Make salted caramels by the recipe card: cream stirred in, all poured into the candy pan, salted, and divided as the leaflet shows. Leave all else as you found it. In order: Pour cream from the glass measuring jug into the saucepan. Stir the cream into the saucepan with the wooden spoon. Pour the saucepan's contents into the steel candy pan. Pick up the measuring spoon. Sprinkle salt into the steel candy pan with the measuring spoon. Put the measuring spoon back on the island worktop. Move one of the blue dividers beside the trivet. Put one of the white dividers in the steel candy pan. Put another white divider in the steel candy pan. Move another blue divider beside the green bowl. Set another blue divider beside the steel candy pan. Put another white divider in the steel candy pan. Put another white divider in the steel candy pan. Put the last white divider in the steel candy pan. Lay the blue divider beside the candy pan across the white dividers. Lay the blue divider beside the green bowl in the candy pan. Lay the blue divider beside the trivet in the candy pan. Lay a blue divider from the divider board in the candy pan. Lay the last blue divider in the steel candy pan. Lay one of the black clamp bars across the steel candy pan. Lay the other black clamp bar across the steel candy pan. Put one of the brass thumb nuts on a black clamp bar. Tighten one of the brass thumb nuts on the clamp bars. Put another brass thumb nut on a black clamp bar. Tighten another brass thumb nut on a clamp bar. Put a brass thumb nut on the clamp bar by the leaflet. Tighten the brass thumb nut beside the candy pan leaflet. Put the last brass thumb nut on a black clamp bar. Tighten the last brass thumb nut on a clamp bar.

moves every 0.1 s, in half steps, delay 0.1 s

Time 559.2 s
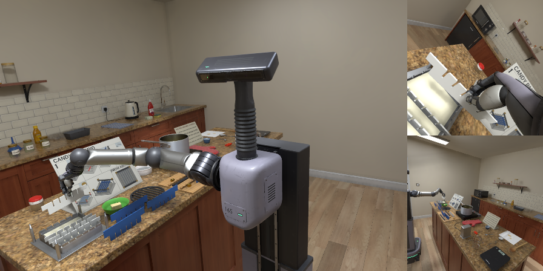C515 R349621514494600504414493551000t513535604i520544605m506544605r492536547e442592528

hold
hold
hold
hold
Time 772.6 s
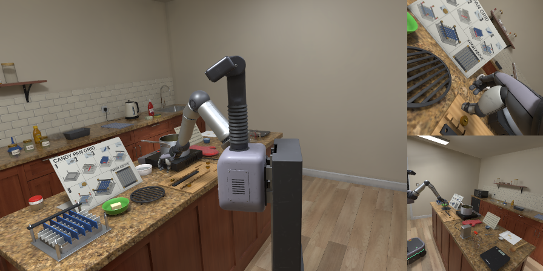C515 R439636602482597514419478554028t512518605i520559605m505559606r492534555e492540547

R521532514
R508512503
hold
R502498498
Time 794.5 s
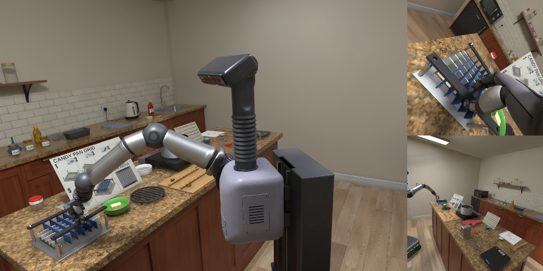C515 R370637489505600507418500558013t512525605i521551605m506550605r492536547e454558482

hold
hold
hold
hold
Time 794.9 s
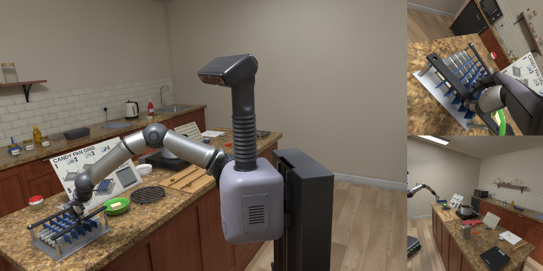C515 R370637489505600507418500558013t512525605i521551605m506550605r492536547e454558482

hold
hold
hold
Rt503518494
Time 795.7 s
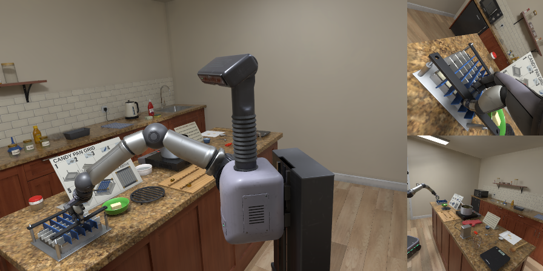C515 R370637489505600507418500558013t514525605i521551605m506550605r492536547e454558482

hold
hold
R502498496502500500500
R502502496
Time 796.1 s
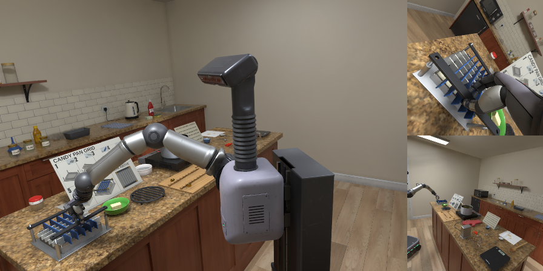C515 R370637489505600507418500558013t514525605i521551605m506550605r492536547e454558482

R502506496
R502506498500500502500
R504506498
R504506498
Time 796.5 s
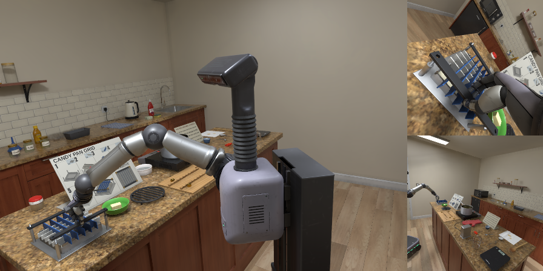C515 R370638489505600507418500558013t514525605i521551605m506550605r492536547e454558482

R504506498
Rt500518494
hold
hold
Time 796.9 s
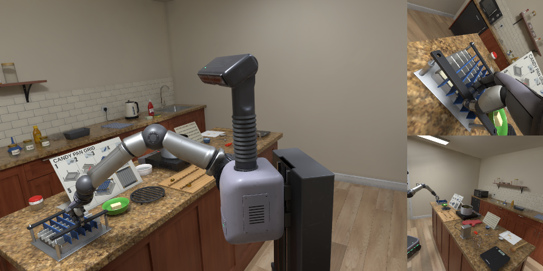C515 R370639489504600507418499558013t514525605i521551605m506550605r492536547e453559481

hold
hold
hold
hold
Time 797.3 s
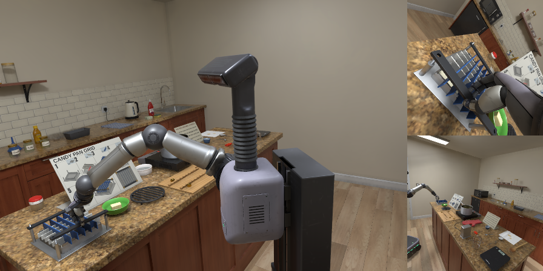C515 R370639489504600507418499558013t514525605i521551605m506550605r492536547e453559481

hold
hold
hold
hold
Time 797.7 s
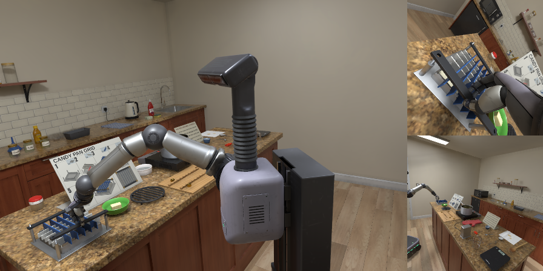C515 R370639489504600507418499558013t514525605i521551605m506550605r492536547e453559481

hold
hold
hold
hold
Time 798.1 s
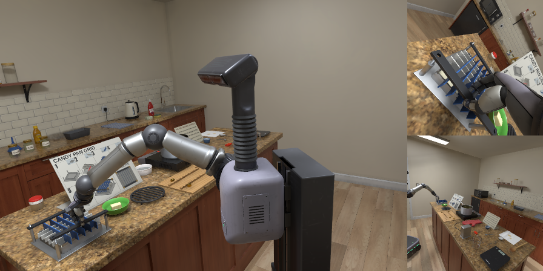C515 R370639489504600507418499558013t514525605i521551605m506550605r492536547e453559481

hold
R502494500504496496500
R502490500507492493500
R500488500509492493500
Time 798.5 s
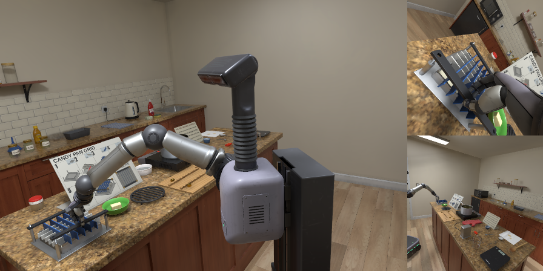C515 R370639489505600508418500557013t514525605i521551605m506550605r492536547e453559481

R500488498507494495500
R502490496504496496500
Rm499491496
hold
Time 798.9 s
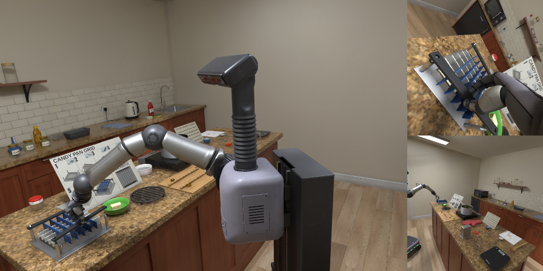C515 R370637489508599512415501553013t513525605i521551605m506550605r492536547e453559481

hold
hold
hold
hold
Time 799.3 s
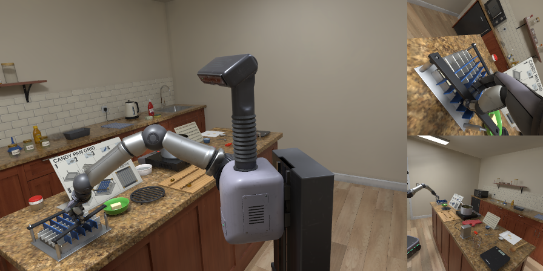C515 R370637489508599512415501553013t513525605i521551605m506550605r492536547e453559481

hold
hold
hold
hold
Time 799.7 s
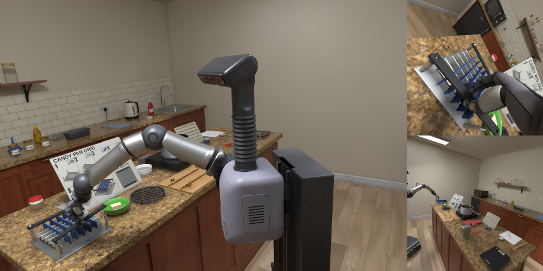C515 R370637489508599512415501553013t513525605i521551605m506550605r492536547e453559481

hold
hold
hold
hold
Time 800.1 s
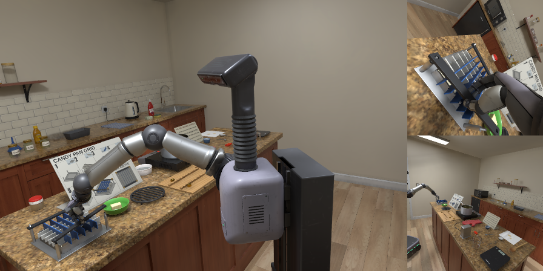C515 R370637489508599512415501553013t513525605i521551605m506550605r492536547e453559481

hold
hold
hold
R502498498500502502500
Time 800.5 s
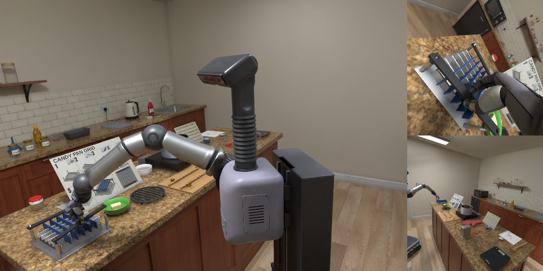C515 R370637489508599512415501553013t513525605i521551605m506550605r492536547e453559481

R502500498
R502504498496502504500
R504506498493502505500
R504508500493502505500
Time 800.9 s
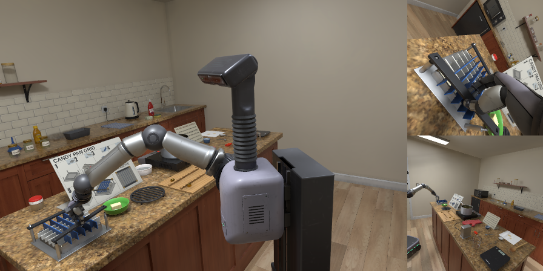C515 R370638489507599511416500554013t513525605i521551605m506550605r492536547e453559481

R504506500493500505500
R504506500493500505500
R504508500493500507500
R504508500493500505500
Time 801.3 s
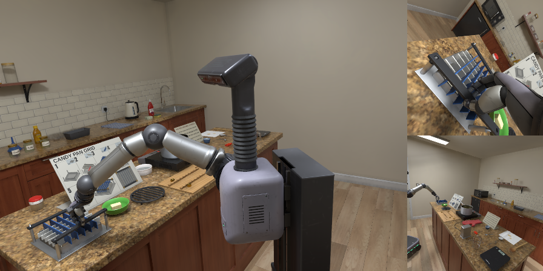C515 R370640489504600506416500555013t513525605i521551605m506550605r492536547e454558482

R502508498493500505500
R502506498
R502508498
R502508498
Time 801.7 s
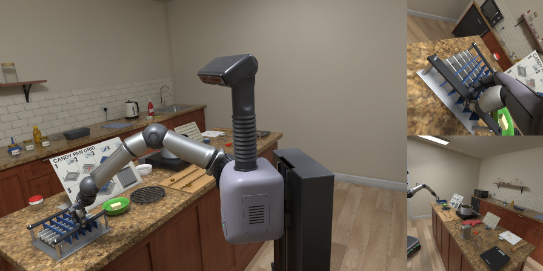C515 R370642489501600503416499555013t513525605i521551605m506550605r492536547e454558483

R502508498
R502508498
R502506498
hold
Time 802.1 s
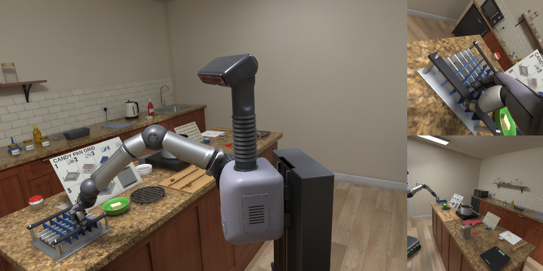C515 R370644489501600503416499555013t513525605i521551605m506550605r492536547e453559483

hold
hold
hold
hold
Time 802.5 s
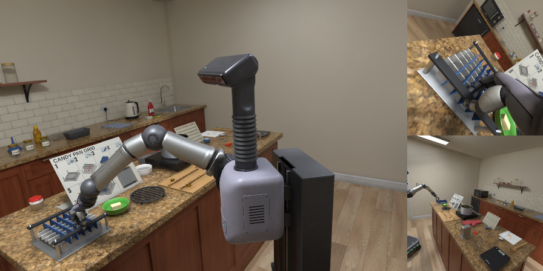C515 R370644489501600503416499555013t513525605i521551605m506550605r492536547e453559482

hold
hold
hold
hold
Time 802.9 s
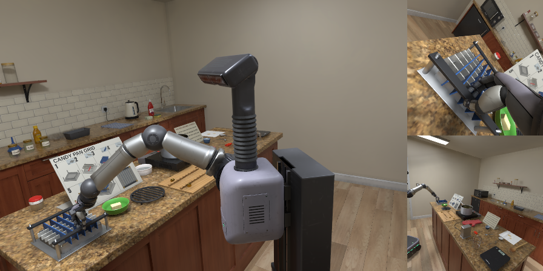C515 R370644489501600503416499555013t513525605i521551605m506550605r492536547e453559483

hold
hold
hold
hold
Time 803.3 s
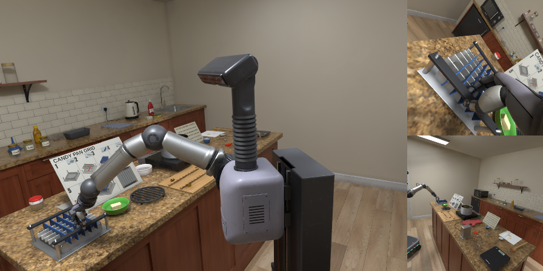C515 R370644489501600503416499555013t513525605i521551605m506550605r492536547e453559483

hold
hold
Rt500511497i499496499m499495498
Rt500502500i500499500m500499500
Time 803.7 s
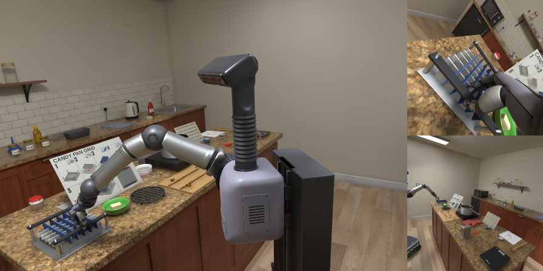C515 R370644489501600503416499555013t513525605i521551605m506550605r492536547e453559483

Rt500499500i500501500m500501500
Rt500498500i500502500m500502500
Rt500497500i500504500m500503500
Rt500494500i500506500m500508500r500499501
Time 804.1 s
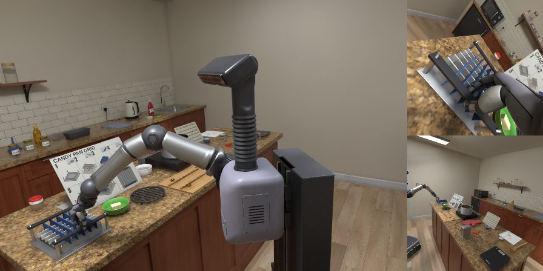C515 R370644489501600503416499555017t513523605i521553605m506552605r492536547e453559483

Rt500496500i500506500m500509500r500499504
Ri499504500m500509500r500498505
Rr500499505
Rr500500504
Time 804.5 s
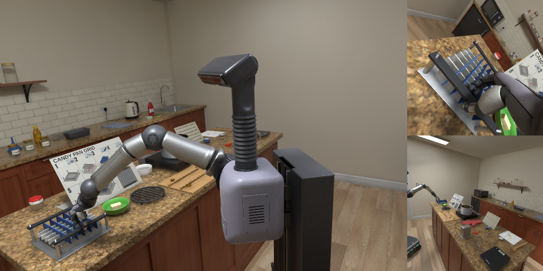C515 R370644489501600503416499555029t513519605i520559605m506561605r492534551e453560482

R502494498r500500503
R502482498m499501500
R502462498t500501499m499499500r500500501
R502438498m500497500e516474520
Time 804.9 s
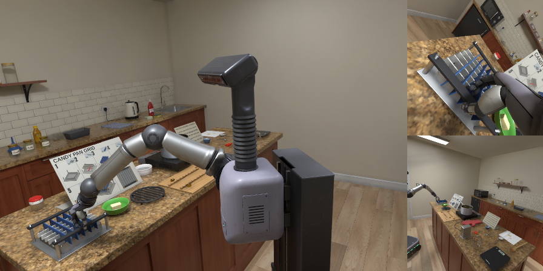C515 R370642489501600503416499555030t513518605i520560605m505563605r492534555e453559483

R502432498
R502452498
R502478498
hold
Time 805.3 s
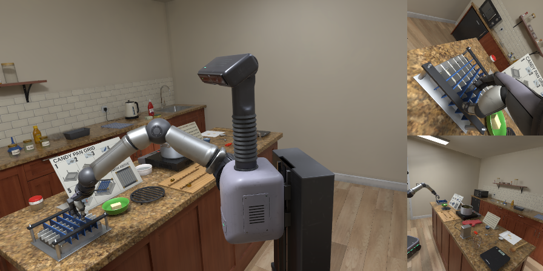C515 R370633489501600503416499555028t513519604i520560605m505560605r492534555e456555485

hold
hold
hold
Rt500499500i500501500m500499500
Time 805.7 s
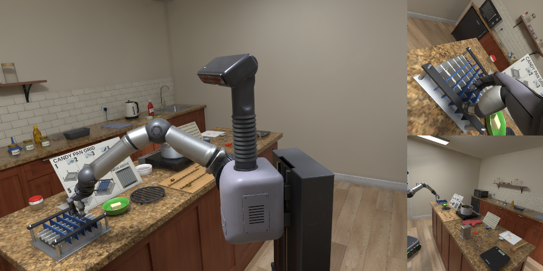C515 R370633489501600503416499555028t513519604i520560605m505560605r492534555e456554485

Rt500493502i499509502m499493497
Rt500482501i497519501m499482482
Rt500476500i497524499m500478466
Rt500478498i495520497m500485466
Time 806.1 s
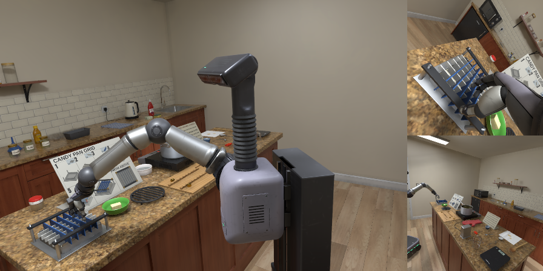C515 R370633489501600503416499555039t513508606i518574607m504545593r492534555e456554486

Ri495511497m501495480
Rt500494498m501500490
hold
hold
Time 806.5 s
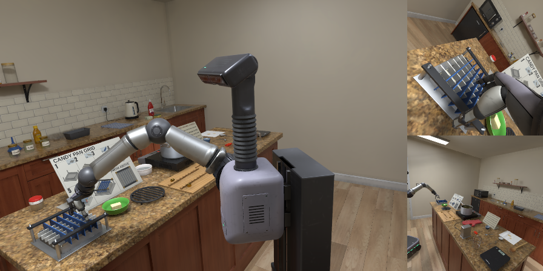C515 R370633489501600503416499555060t513490603i513589604m505536564r492534555e456554485

R520492538500478500500t500503501i500498501m500500499
R538486578500454500500t500515501i500490501
R551482606500438500500t500516501i500489501
R555482610500436500500t500513500i500487500
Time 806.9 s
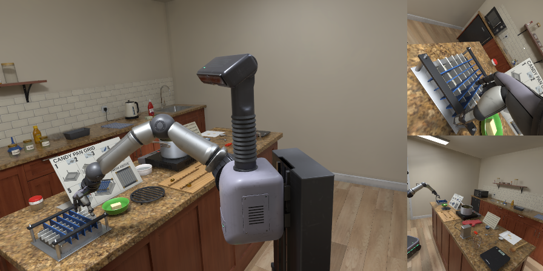C515 R373631498501600503408500540048t513499605i513582605m505537563r492534555e460552492

R553484608500436500500t500512500i500487500
R550484602500438500500t500507500i500488500
R535488570500456500500t500506500i500494500
Rt500501500i500499500
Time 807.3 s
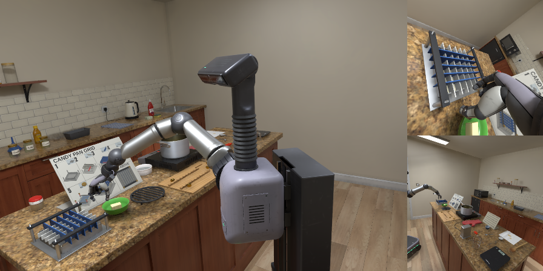C515 R382629517500600503400500502027t513512604i513567605m505537563r492534555e474556520

R506496505t500507499i500495499m500500499r500500499
Rt500499500i500498500r500500501
Rt500507499i500491499m500500499r500500499
Rt500498501i500501501m500500501r500500501
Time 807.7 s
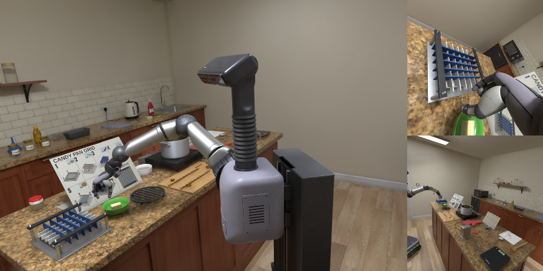C515 R384628519500600503400500497022t513515604i513563605m505537562r492534555e478560526

Rt500498500m500500501
hold
R500500498
hold
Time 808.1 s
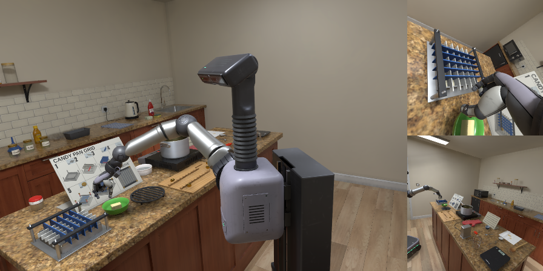C515 R384628520500600503400500497024t513514604i513564606m505537563r492534556e478560526

hold
hold
hold
B501499499
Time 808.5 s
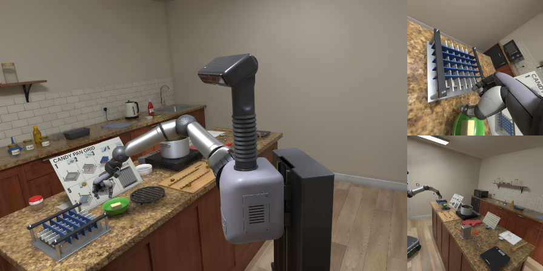C515 R383629520500600503400500497024t513514604i513564606m505537563r492534556e477561526

B505493490
B511482474
B519471457
B524462445
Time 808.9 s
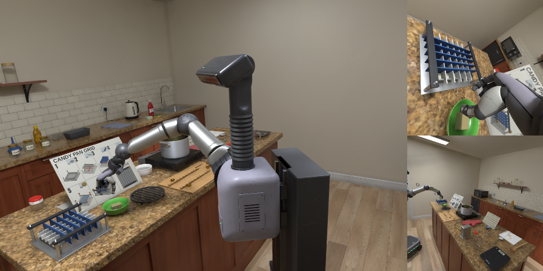C515 R385628531500600504400499502024t513514604i513564606m505537563r492534556e478561531

B527457437
B528455434
B528456436
B525461443
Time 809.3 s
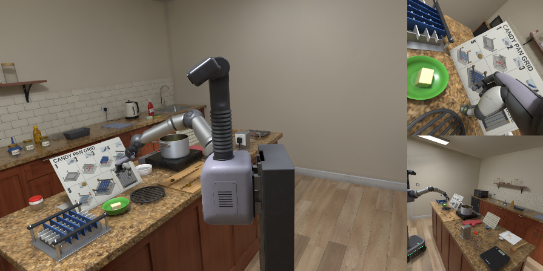C515 R392629578500600503402500521024t513514604i513564606m505537563r492534556e484561557

B519470455
B512481471
B505492487
hold
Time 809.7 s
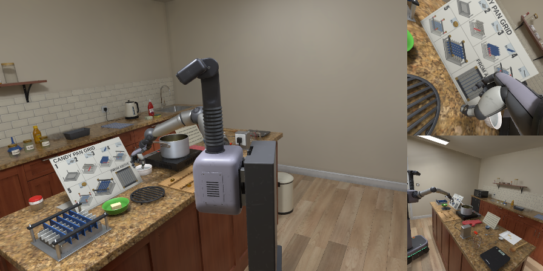C515 R402629605501600502405500532024t513514604i513564606m505537563r492534556e492560576

hold
hold
hold
hold
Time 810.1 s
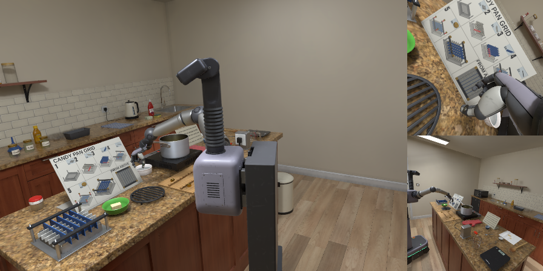C515 R402628604501600503405500532024t513514604i513564606m505537563r492534556e492560577

hold
hold
R533506508500476500500
R566516519500452500500
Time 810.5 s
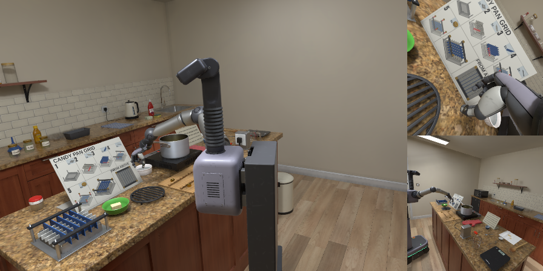C515 R402629604501600503405500532024t513514604i513564606m505537563r492534556e492561577

R592524528498434500500
R598524528498430500500
R596522526498428500500
R594522524498428500500
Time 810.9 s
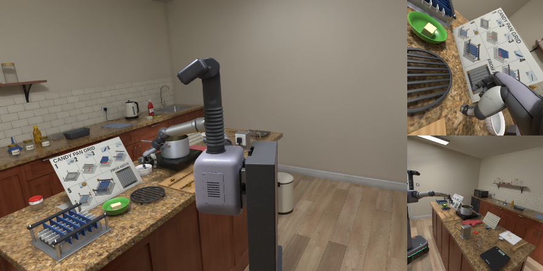C515 R418633610500600502400500493024t513514604i513564606m505537563r492534556e507574584

R594524526498430498500
R594524528498430498500
R590522526498432498500
R582518523498438500500
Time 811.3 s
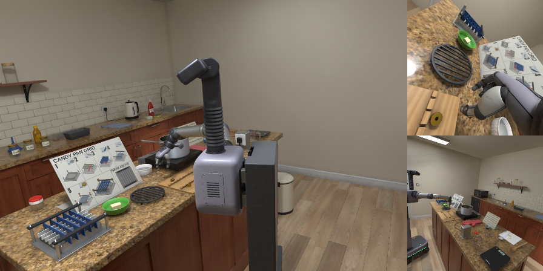C515 R435637615500600501412500452024t513514604i513564606m505537563r492534556e513583586

R559512514500456500500
R533506508500474498500
R514502501
R504500498500496498500
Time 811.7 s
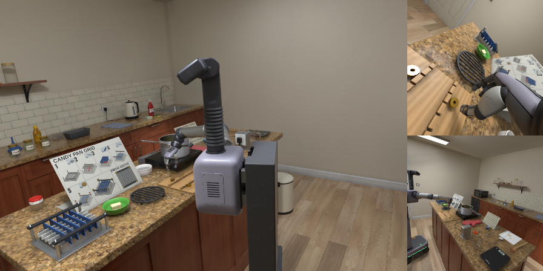C515 R444640618499600500427499431024t513514604i513564606m505537563r492534556e513584586

hold
hold
R500498498
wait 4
R498498496
hold
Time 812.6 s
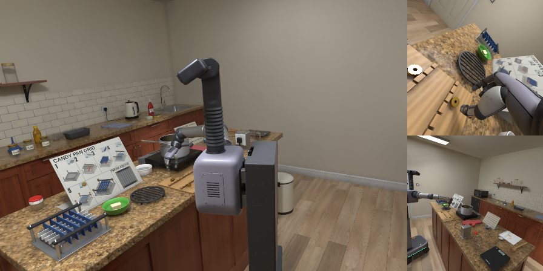C515 R445640618500600500428500431024t513514604i513564606m505537563r492534556e512584586

hold
R500498496
hold
hold
R498522498
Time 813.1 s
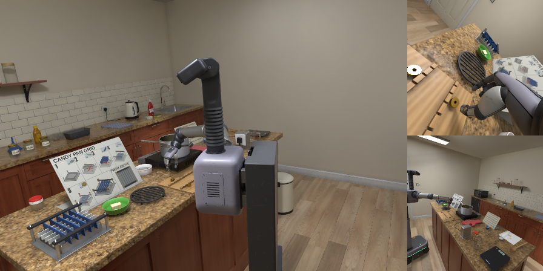C515 R445640617500600500428500431024t513514604i513564606m505537563r492534556e512584586

R494548499500498500500
R492564499
R492566499500496500500
R494554499
